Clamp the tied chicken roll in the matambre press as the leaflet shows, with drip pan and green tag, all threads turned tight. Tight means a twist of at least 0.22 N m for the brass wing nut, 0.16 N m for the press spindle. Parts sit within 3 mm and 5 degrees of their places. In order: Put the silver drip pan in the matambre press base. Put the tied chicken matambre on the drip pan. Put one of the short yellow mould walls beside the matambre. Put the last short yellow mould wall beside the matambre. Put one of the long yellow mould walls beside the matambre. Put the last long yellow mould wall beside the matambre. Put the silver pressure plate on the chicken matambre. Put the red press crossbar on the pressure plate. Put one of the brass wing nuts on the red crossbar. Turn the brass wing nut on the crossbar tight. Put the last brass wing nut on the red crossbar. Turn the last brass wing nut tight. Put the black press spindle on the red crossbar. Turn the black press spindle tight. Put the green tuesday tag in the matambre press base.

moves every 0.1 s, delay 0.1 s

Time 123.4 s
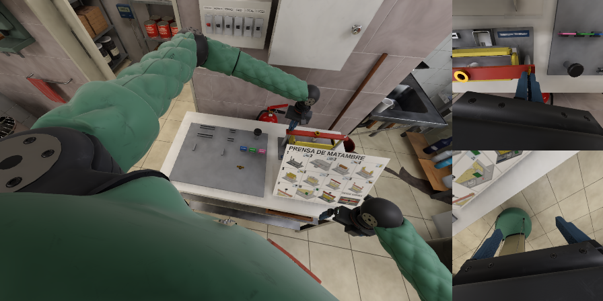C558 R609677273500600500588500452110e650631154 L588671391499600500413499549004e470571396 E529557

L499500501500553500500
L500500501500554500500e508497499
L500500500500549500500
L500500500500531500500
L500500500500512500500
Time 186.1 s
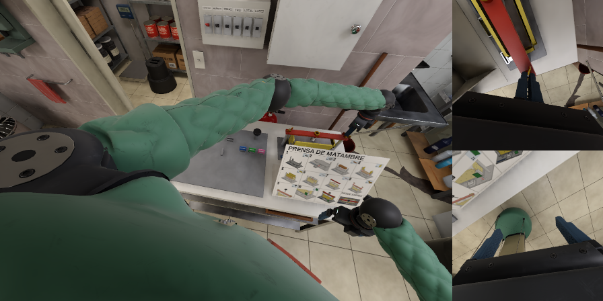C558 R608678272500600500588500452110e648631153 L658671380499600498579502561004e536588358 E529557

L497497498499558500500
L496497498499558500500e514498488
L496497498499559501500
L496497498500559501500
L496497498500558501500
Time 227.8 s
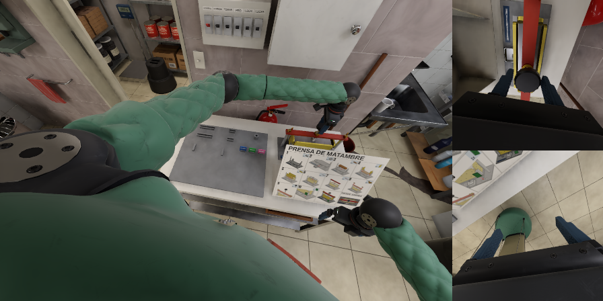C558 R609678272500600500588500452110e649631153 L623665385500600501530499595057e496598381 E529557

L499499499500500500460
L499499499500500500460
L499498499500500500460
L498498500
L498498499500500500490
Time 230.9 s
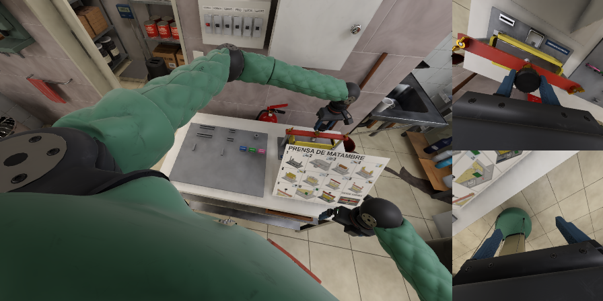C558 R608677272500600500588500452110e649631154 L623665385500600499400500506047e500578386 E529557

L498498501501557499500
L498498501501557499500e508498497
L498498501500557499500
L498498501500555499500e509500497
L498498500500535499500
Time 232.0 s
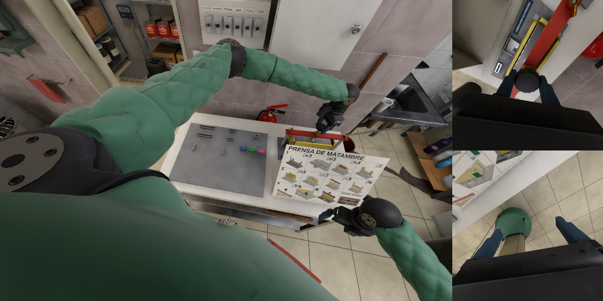C558 R608678272500600500588500452110e649631153 L623666385500600500484500599047e500575386 E529557

hold
hold
L499498499500496500500
L499498499500477500500
L499498499500456499500e507508496
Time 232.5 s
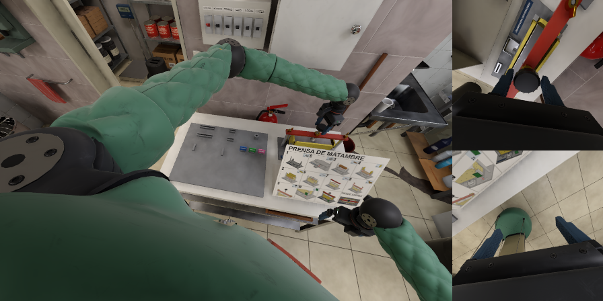C558 R609678272500600500588500452110e649631153 L623666385500600500482500598057e501575386 E529557

L499498499500444499500
L498499499500443500500e505506496
L498499499500442500500
L499498500500443500500
L498499499500444500500e507510495
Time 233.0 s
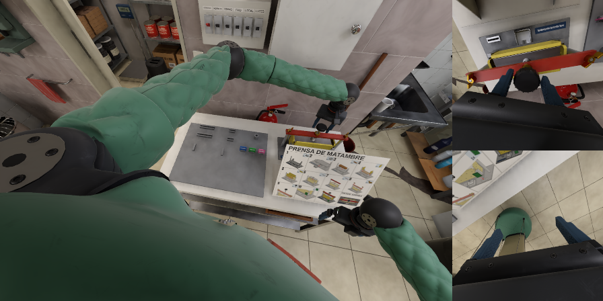C558 R609678272500600500588500452110e649631153 L623666385500600500410500545057e500576386 E529557

L498498500500443500500
L498498500500443500500e505506496
L498499499500442500500
L499498499500443500500e506508495
L499498499500443500500
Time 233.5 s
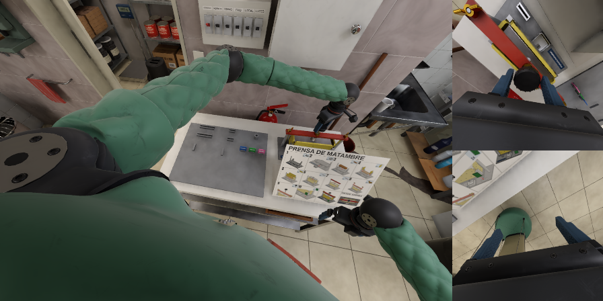C558 R609678272500600500588500452110e649631153 L623666385500600500416500446057e499579385 E529557

L499498500500442499500e505508496
L498499500500442499500
L498498500500443500500
L498498499499443500500e506512494
L498499499500443500500
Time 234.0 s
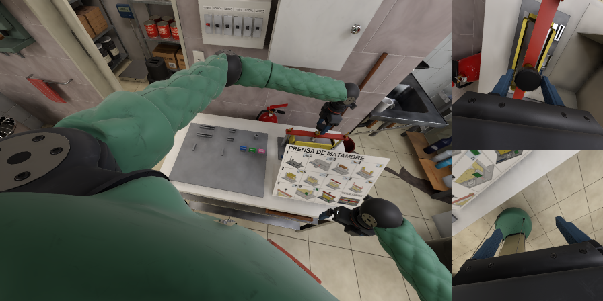C558 R609677272500600500588500452110e649631153 L623666385500600500503500400057e498583385 E529557

L499498500500443500500e506508495
L499499499500442500500
L499498500500442500500
L498499499500443500500e505511494
L498499499500443499500
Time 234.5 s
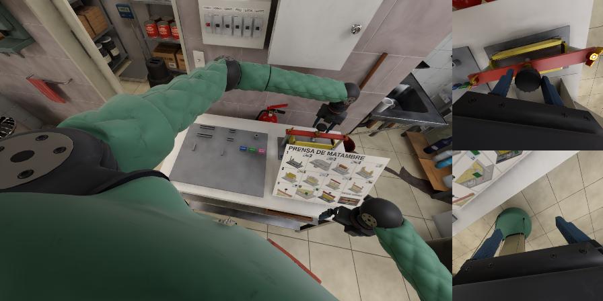C558 R609677272500600500588500452110e649631153 L623665385500600500588500452057e498588384 E529557

L498498500500442499500
L498498500500443500500e506512493
L498499499500443500500
L499498499500442500500e507511493
L498499499500442500500
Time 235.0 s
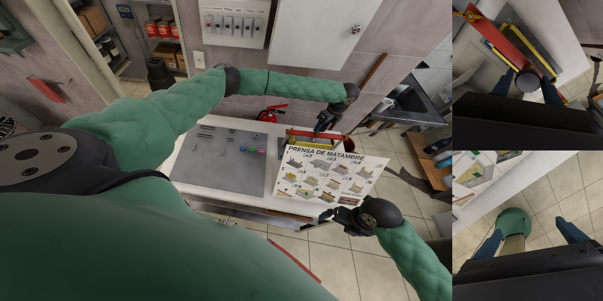C558 R609678272500600500588500452110e649631153 L623666385500600500586500551057e497593382 E529557

L499498500500447500500e507511493
L498499499500465500500
hold
hold
hold
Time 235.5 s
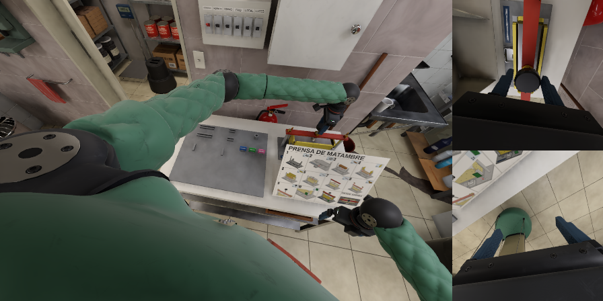C558 R609678272500600500588500452110e649631153 L623666385500600500531500595057e496597381 E529557

L499498499500500500460
L499498499500500500460
L499499500500500499460
hold
hold
L498498499
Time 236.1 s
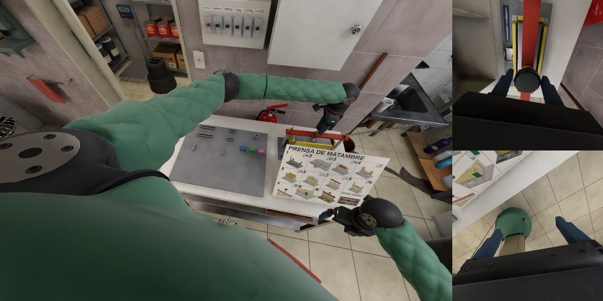C558 R609678272500600500588500452110e649631154 L623666386500600500531500595057e496597381 E529557

L498498499500500500460
L498498499500500500490
L498498499500513500490
L498498499500534500490
L498498499501551500500e510488501
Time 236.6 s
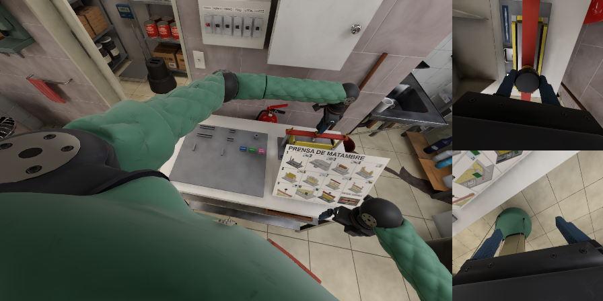C558 R609678272500600500588500452110e649631153 L623666385500600500537500593047e496597381 E529557

L498498499501557500500
L498498499501557500500
L498498499501557500500e509490500
L498498499501557500500
L498498499500558500500
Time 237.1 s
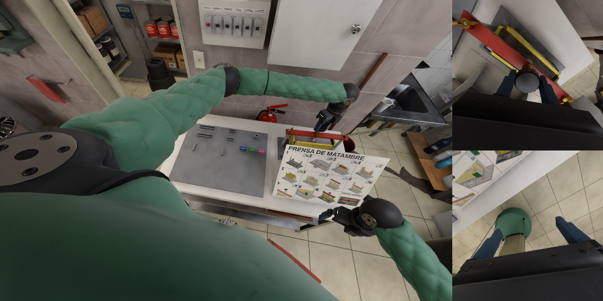C558 R608678272500600500588500452110e649631153 L623666385500600500598500522047e497591383 E529557

L497498499500558500500e509492499
L497498498500559500500
L497498499500558500500e509492499
L497498499500559500500
L497498499500558500500e509493498
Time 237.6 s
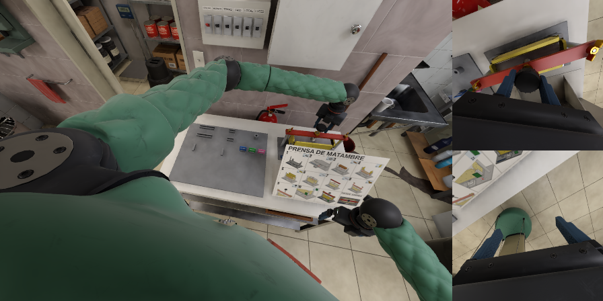C558 R608678272500600500588500452110e649631153 L623666385501600500569500427047e497586384 E529557

L496498499500558500500
L496498499500557500500
L496498499500558500500e509494498
L496498500501558500500e509493498
L496498500501558500500e510496497
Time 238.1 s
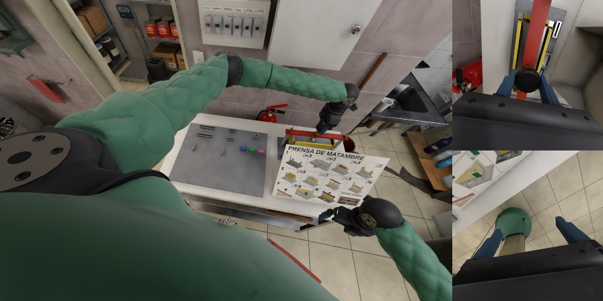C558 R608678272500600500588500452110e649631153 L623666385500600500472500404047e498582385 E529557

L496498500501558500500e509497497
L496498500501557500500e509497497
L497498501501558500500e509497497
L497498501501557500500
L497498501501559500500e508497497
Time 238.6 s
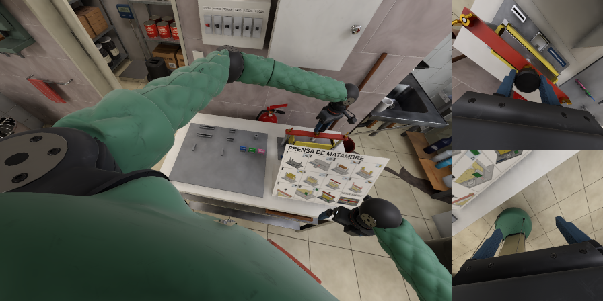C558 R608678272500600500588500452110e649631154 L623667385500600499403500475047e499579385 E529557

L497498501501558500500
L497498501501557499500e509499497
L498498501500558499500
L498498501500558500500e509499496
L498498501500558500500
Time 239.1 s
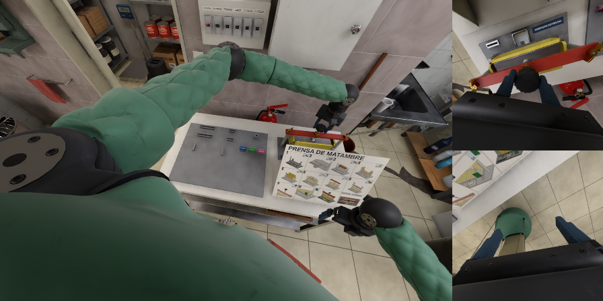C558 R608678272500600500588500452110e649631154 L623667385499600500429500571047e500577386 E529557

L498498500500545500500e507498497
L498498500500523500500
hold
hold
hold
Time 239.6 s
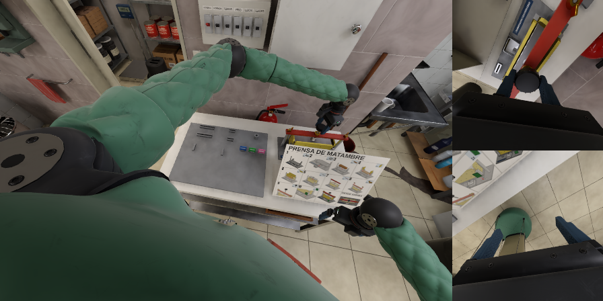C558 R608677272500600500588500452110e649631154 L623667385500600500484500599047e501574386 E529557

L498498500500500500510
hold
hold
hold
L499498499500488499500
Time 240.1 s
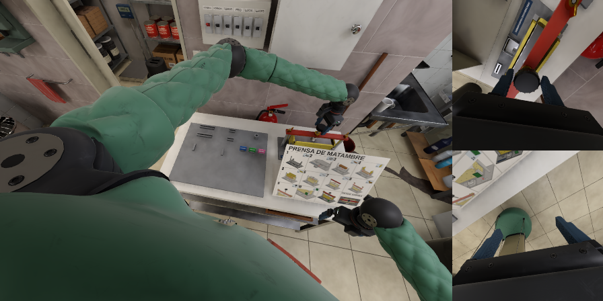C558 R609677272500600500588500452110e649631153 L623667385499600500484500599057e501574386 E529557

L499498499500465499500
L499498499500449500500e507507495
L499499499500443500500
L499499499500442500500e507507495
L498500499500442500500
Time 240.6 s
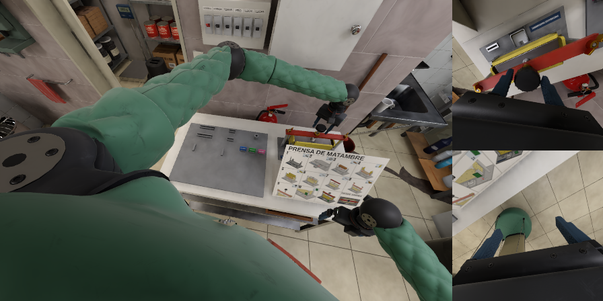C558 R609678272500600500588500452110e649631153 L623667385500600500422500563057e500576386 E529557

L498497500500442500500e506507496
L498498500500442500500
L499498500500444500500e506509495
L499499499500442500500
L498498499500441500500e504507496
